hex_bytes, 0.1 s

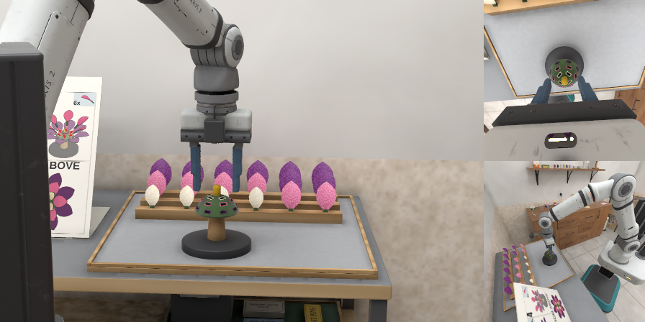R -37 343 1270, 0 100 1, 100 0 -6, 53. Camera 464, 0 23 97, 100 -1 0

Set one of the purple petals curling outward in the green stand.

8158147A3800800800851
